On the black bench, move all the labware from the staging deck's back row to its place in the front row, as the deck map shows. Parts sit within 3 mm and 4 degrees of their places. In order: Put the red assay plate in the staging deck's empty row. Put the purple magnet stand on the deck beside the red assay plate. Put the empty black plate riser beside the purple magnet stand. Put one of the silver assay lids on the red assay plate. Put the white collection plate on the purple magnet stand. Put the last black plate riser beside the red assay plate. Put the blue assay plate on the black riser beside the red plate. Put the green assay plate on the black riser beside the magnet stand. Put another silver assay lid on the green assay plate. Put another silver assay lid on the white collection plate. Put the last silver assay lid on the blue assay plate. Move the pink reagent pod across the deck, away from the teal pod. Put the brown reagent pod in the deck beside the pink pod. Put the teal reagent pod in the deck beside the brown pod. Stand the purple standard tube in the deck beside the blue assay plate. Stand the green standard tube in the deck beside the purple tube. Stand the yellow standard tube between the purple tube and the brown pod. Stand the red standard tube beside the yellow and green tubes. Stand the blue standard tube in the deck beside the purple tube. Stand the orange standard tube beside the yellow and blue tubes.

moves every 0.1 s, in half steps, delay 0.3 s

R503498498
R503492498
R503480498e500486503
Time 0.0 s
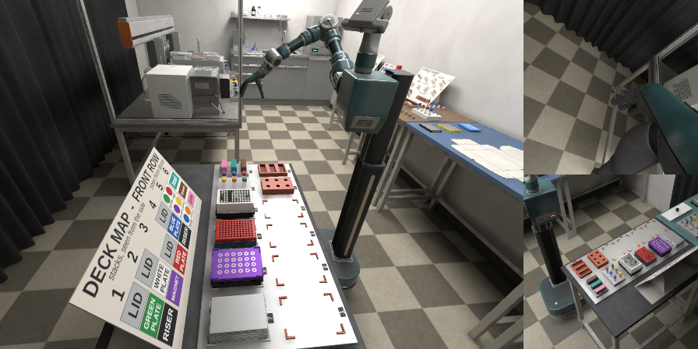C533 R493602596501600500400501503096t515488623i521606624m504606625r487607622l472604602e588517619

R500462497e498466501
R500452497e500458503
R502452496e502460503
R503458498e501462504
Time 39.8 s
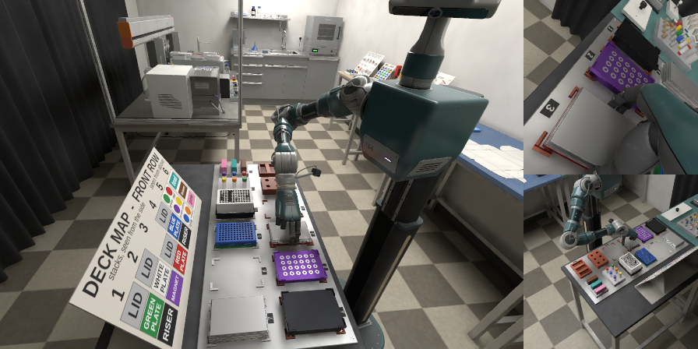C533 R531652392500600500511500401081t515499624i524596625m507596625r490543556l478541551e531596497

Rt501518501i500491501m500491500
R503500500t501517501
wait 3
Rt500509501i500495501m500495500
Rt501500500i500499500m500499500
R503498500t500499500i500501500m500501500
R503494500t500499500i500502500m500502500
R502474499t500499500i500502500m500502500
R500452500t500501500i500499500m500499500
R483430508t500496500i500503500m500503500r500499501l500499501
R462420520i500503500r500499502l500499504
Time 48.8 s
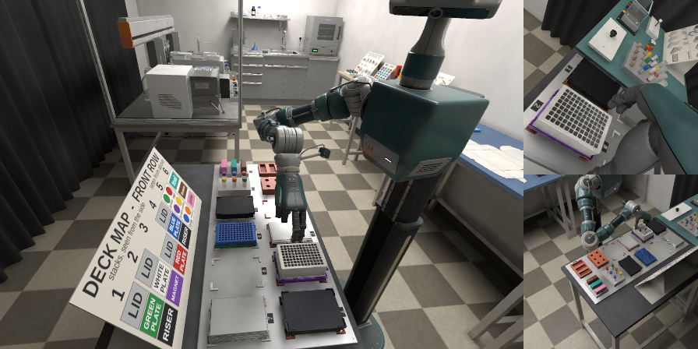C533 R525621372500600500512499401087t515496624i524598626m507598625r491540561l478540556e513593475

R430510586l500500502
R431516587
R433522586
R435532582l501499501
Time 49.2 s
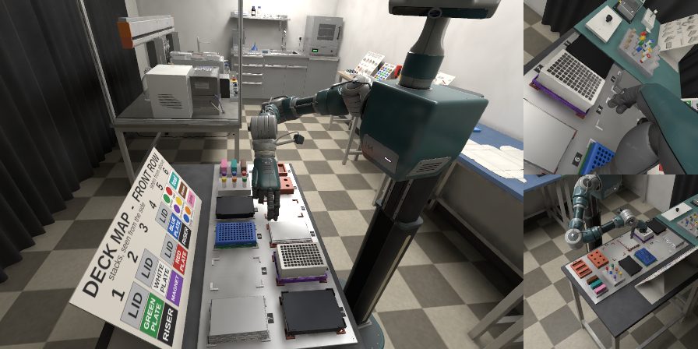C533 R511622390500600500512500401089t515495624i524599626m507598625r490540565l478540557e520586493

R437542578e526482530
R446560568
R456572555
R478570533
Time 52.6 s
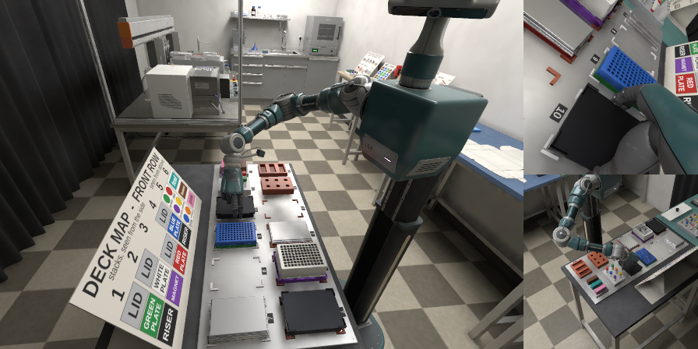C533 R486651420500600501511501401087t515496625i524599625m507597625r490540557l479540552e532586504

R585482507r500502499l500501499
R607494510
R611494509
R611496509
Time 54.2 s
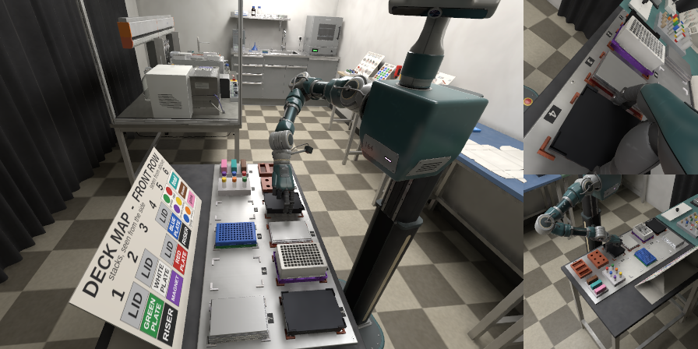C533 R530648425500600500511500401086t514496624i524599625m507597625r490543556l478542551e549568520

R502510499
R502508499
R503506498
hold
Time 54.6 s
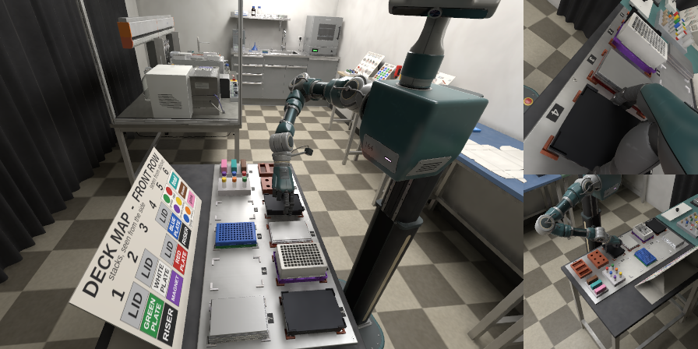C533 R530650425500600500510500400086t515496624i524599625m507597625r490543556l478542551e549569520

R503500498
hold
hold
R503502498t501527501i499485502m500488500
Rt500509501i500495501m500496500
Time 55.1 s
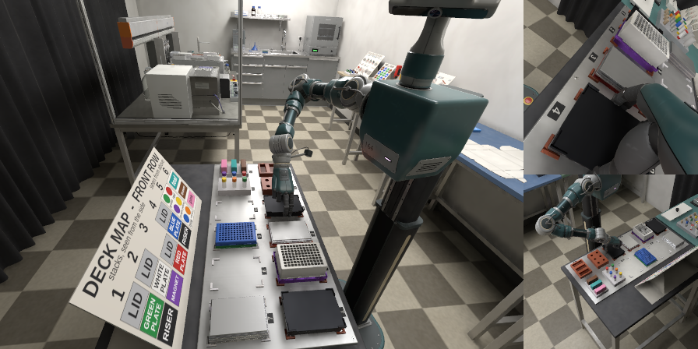C533 R530652425500600500510500400086t515496624i523599625m506596625r490543556l478542551e548570519

Rt500499500i500501500m500501500
Rt500499500i500501500m500501500
Rt500499500i500502500m500502500
Rt500499500m500502500
Rt500496500m500506500r500499501l500499501
Rt500495499i500502500m500507500r500499502
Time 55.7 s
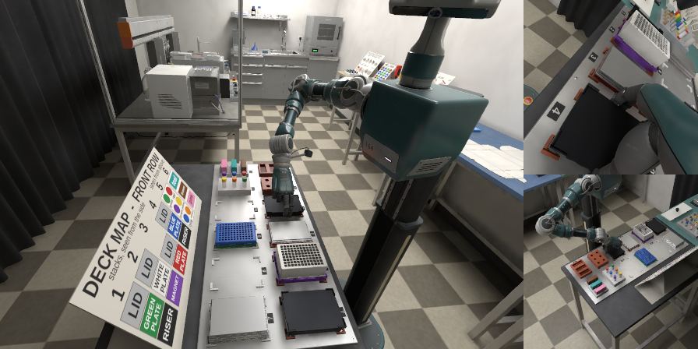C533 R530652425500600500510500400091t515493624i524601625m506598625r490543556l478542551e548571519

Ri500504499r500498506l501498505
Rr500499504l501499503
Ri500501500r500498504l501499506
Rr500498503
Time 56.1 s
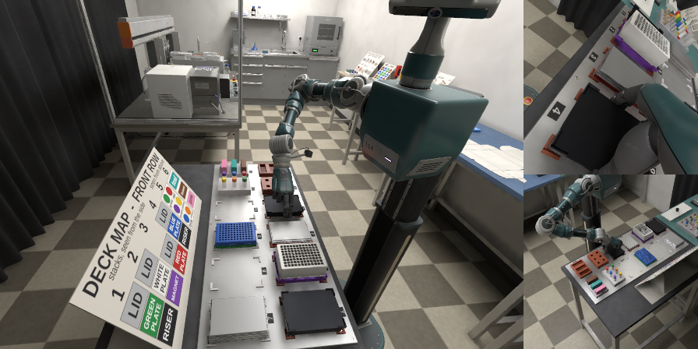C533 R530652425500600500510500400096t515489623i524604625m507605625r490542557l478541552e548570519

Rr500499503l500499504
hold
Rr500500502
Rr500501501
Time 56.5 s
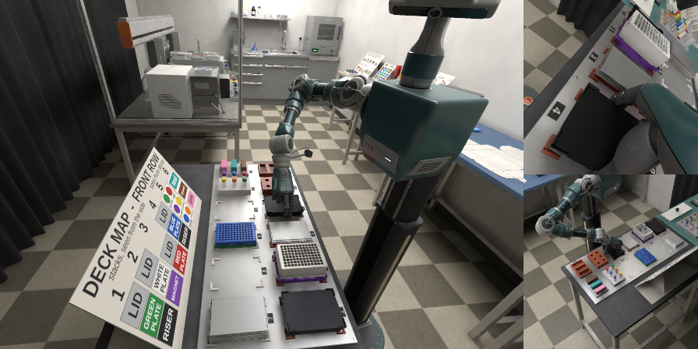C533 R530652425500600500510500400096t515487623i524606624m507606625r490539563l479539558e548570519

Rr500501501
Rr500501501
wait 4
R502494499
R502474499
R502448499t500506502i500497501m500497500
R501418494i500495501m500495500
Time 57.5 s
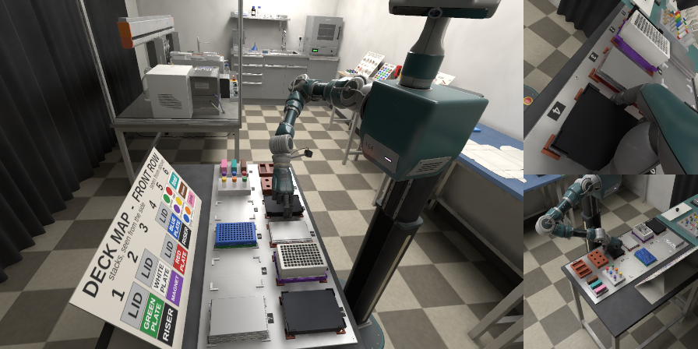C533 R530652425500600500510500400096t515487623i524606624m507606625r490540566l478539559e548570519

R494404489i500496501m500495500
R467424468t500504501m500499500
R439456441t500509501i500497501m500498500r500500499l501500499e447554468
R419482423t500501500i500499500m500499500r499500500l501500500
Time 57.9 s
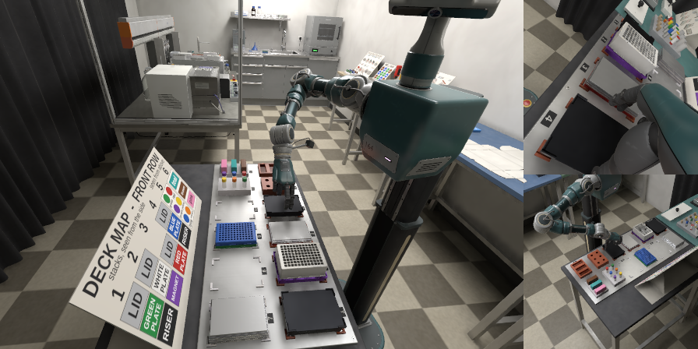C533 R529640425500600500510500400094t515492624i524602625m507602625r490540566l478539559e549565521

R413494421500498500500t500502500i500497500m500496500r500500499l500500499
R415500422t500495499i500500499m500499500r500500501l500500501
R415500422500498500500
R417500420m500501500
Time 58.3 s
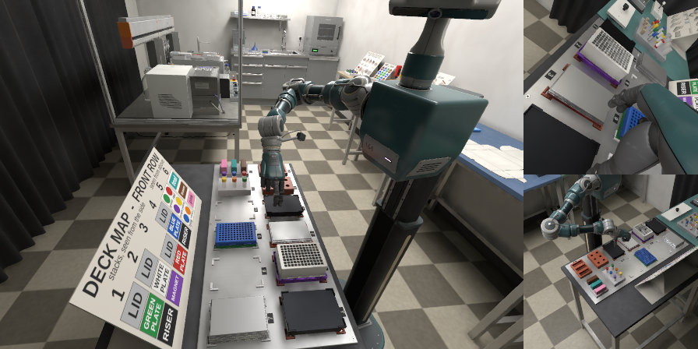C533 R517631413500600500510500401087t515498625i524599626m506600625r490540566l479539559e540573515

R419504423i500501500m500501500
R427526433
R442550446
R467560468
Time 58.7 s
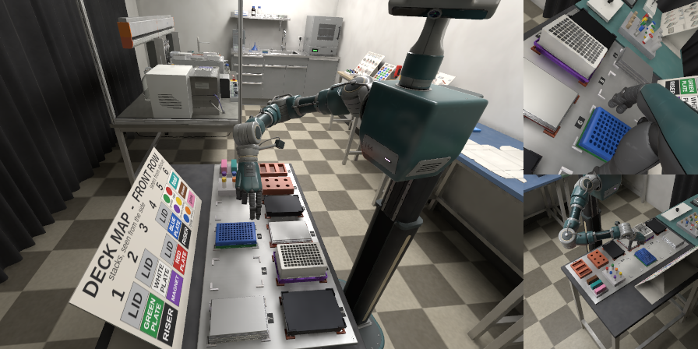C533 R499632397501600500512500401090t515494624i524599625m506599625r490540566l479539560e525586498

R487554487
R499534498
hold
hold
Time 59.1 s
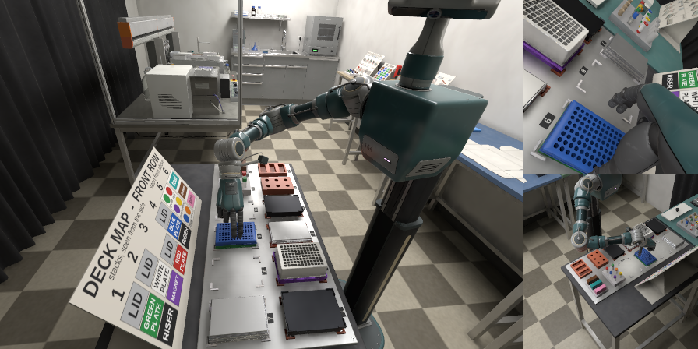C533 R488641388501600500512500401091t515494624i524600625m506600625r490540566l479539560e518593484

hold
R504508499
R504516499
R503522500
R502522499t500503500i500496500m500497500
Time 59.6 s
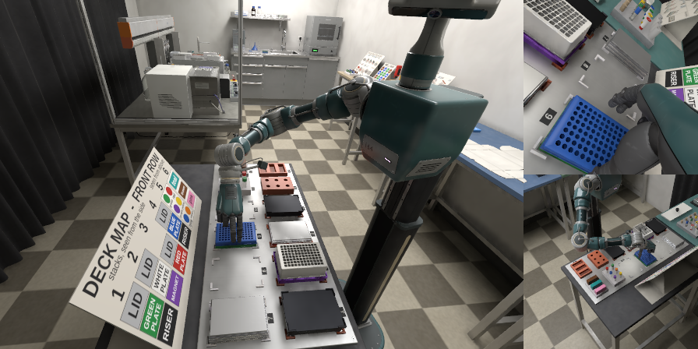C533 R488644388501600500511500401091t515494624i524600625m506600625r490540566l479539560e519595484

R503518498t500505500i500494500m500495500
R503512498i500495500m500495500
R502506499t500504500i500495500m500495500
R502504499t500504500i500499500m500495500
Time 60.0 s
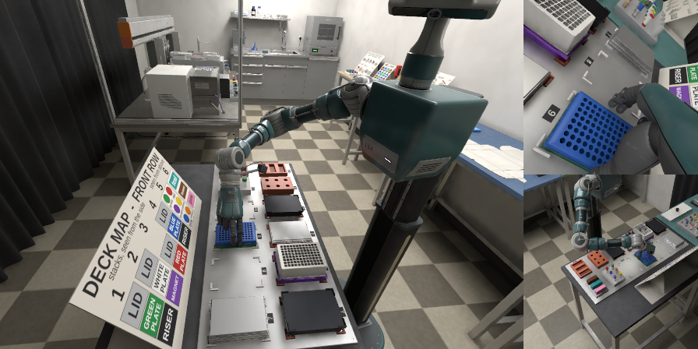C533 R488648388501600500511500401089t515495625i524599625m506599625r490540566l479539560e520597484

Ri500497501m500498500r500500499l500500499
Rt500512501i500494501m500496500r500500497l500500498
Rt501520501i499489501m500492500l501500497
R503498500t501522501m500491500r500500497
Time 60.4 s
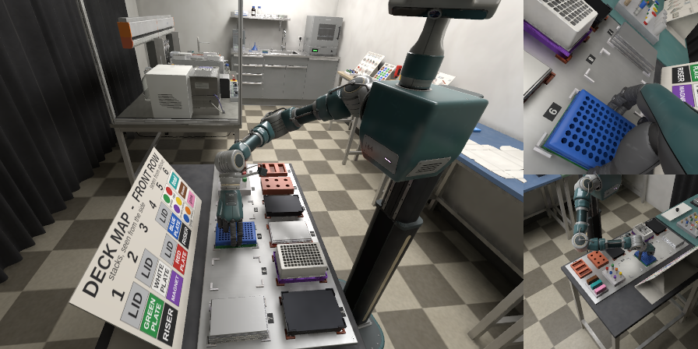C533 R488650388501600500511500401080t515499624i524594625m506594625r490540566l479539560e520597483

R504488499t501522500i499488500m500489499r500500497l501501497
R507474502r500500497
R525460519r500500497l500500498
R545454538r500500497l500500498e518466552
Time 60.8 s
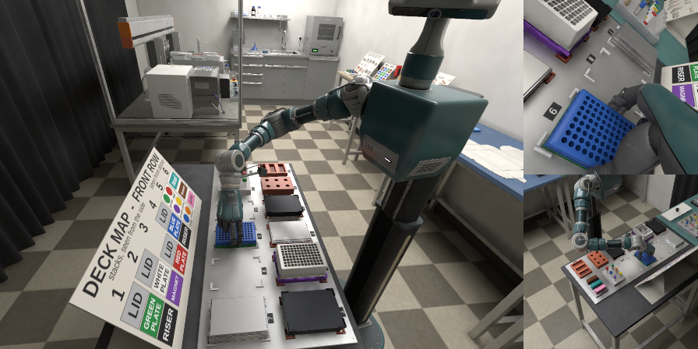C533 R488650388501600500511500401077t515501625i524593626m507593625r490540563l479539557e520597483

R566464558
R578476566m499490500r500501497l500501498
R584490571
R584494571
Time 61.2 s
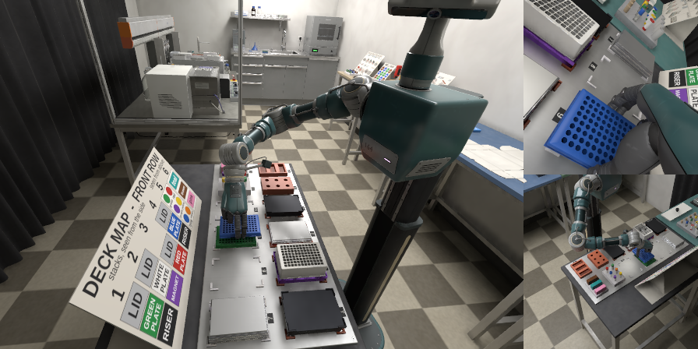C533 R492644392500600500511500401077t515500625i524592625m507593625r490540560l479540554e521594489

R582498573t500521500r499501499l500501499
R582500573
R580502569
R575506563m500490499r500502499l500501499
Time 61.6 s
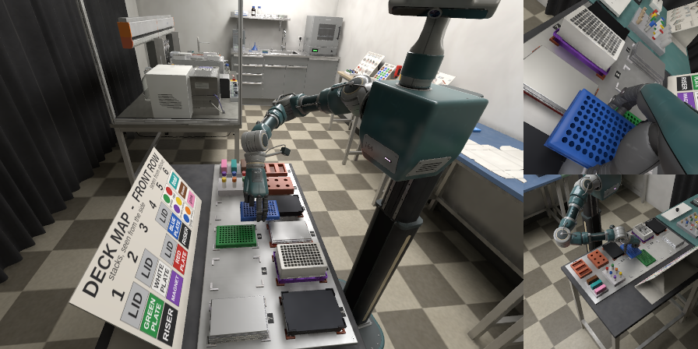C533 R508640407500600500511500401077t515501625i523593625m506593625r491541557l479540552e533585505

R555516544
R533524525
R515518509
hold
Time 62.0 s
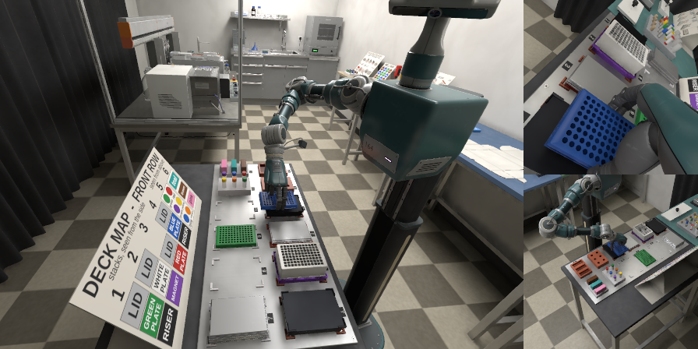C533 R524641421500600500511500401077t515501625i523592625m506593625r490542556l478542551e546570518

hold
hold
R503504498
R503508495
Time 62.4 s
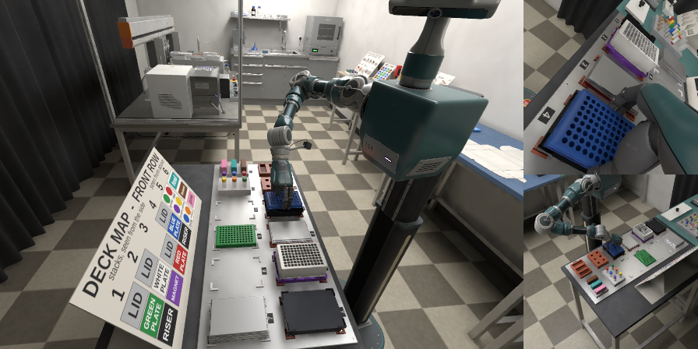C533 R528644425501600500511500401077t515500625i523592625m506593625r490543556l478542551e549567520

R503512495
R502510496
R502510499
R502508499
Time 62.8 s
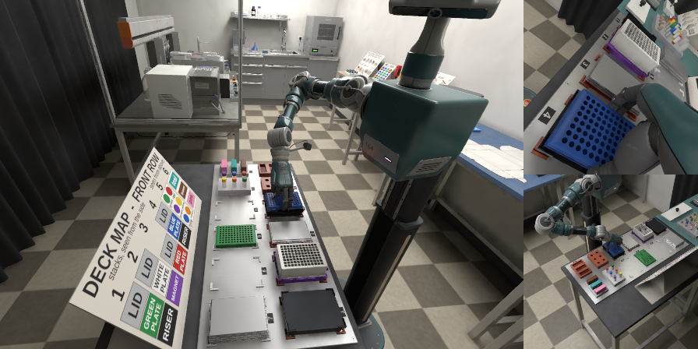C533 R528645424501600500511500401077t515500625i523592625m506593625r490543556l478542551e548568520

hold
Rt500520500i500490501m500491500
hold
hold
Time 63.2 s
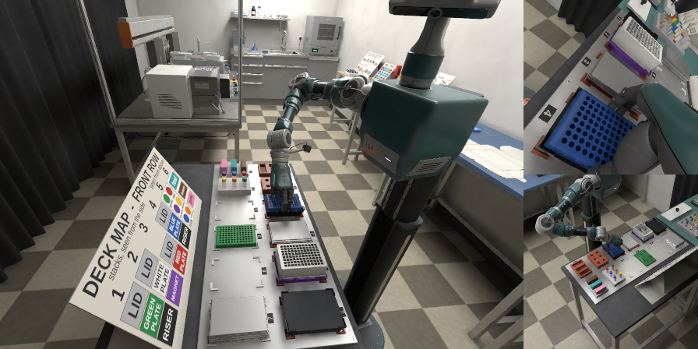C533 R528647425501600500511500401077t515500624i523592625m506592625r490543556l478542551e548569519

Rt500510501i500495500m500496500
R503500498t500501500i500500499m500499500
R503498498t500499500i500501500m500501500
R503494498t500499500i500502500m500502500
R503474498t500499500i500502500m500502500
R499452496t500498500i500502500m500503500
R478442479t500496500i500505500m500505500r500498504l500498503
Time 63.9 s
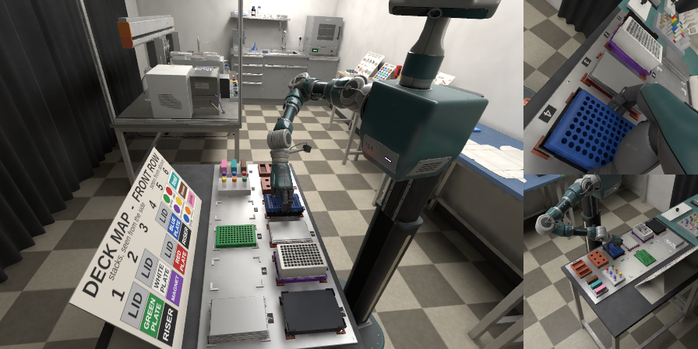C533 R528647424501600500511500401081t515498624i524594625m506594625r490543556l478542551e548569519

R458446457r500499503l500499503
R435466437r500498507l500499503
R421488425r500500504l501498504e430572443
R415500422r500500504
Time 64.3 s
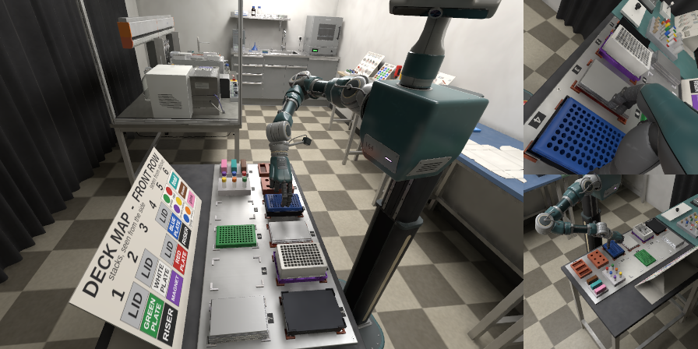C533 R525638422500600500511500401089t515494624i524598625m506598625r490542558l478541552e548567520

R417504420r500500502l501499503
R421508422r500500502
R421516425l500500502
R424530430r500499501
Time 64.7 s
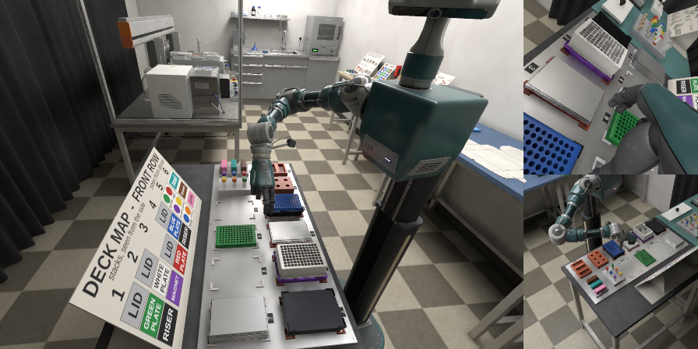C533 R509635407501600500512500401091t515493624i524600625m506599625r490541563l479539557e534581508

R432542436r500499501
R455548456r500499501
R480546478500500503500
R496530495
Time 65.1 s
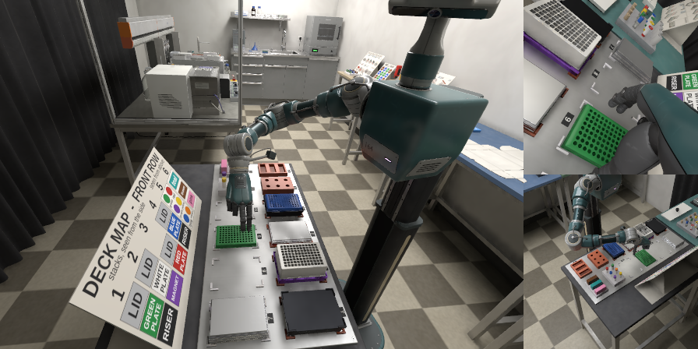C533 R493640392501600500512500401091t515493624i524600625m506599625r490541565l478539559e522592491

hold
R502500499
hold
hold
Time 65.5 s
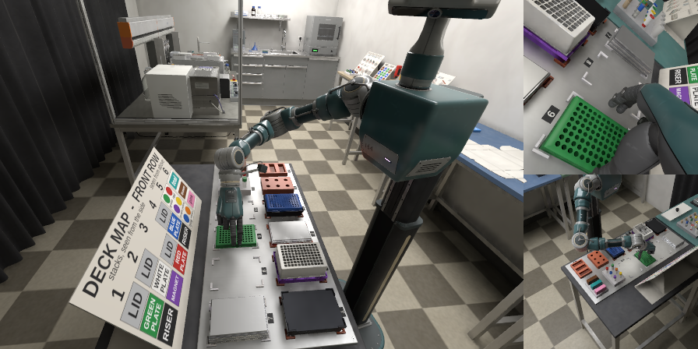C533 R488648388501600500512500401091t515493624i524600625m506599625r490540566l478539559e519596483

hold
R503508500
R503516500
R504522499
R503522498t500504500i500496500m500497500
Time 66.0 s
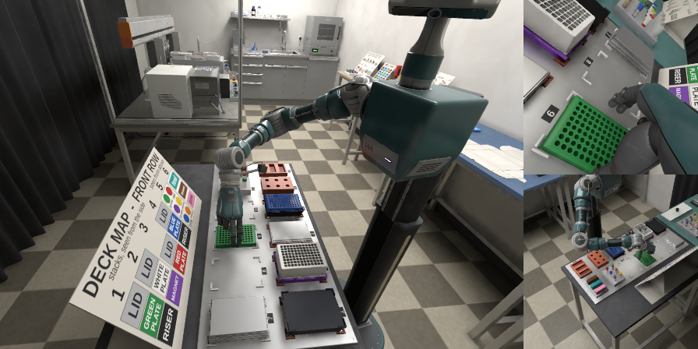C533 R488648388500600500512500401091t515493624i524600625m506599625r490540566l478539559e519597483

R503520500t500506500i500494500m500495500
R503514500i500494500m500495500
Rt500505500i500495500m500495500
R502502499t500502500i500498500m500499500
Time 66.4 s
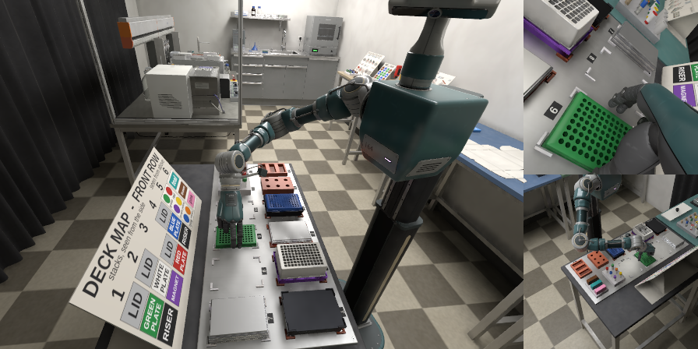C533 R488652388500600500512500401089t515494624i524598625m506599625r490540566l478539559e520598483

R502502499t501510501i500495501m500497500r500500499
Rt501518501i499491501m500493500r500500497l501501498
Rt501522501i499489501m500491500
R503498498t500520501r500500497l501501497
R503486498t501521500i499488501m500490500r500500497
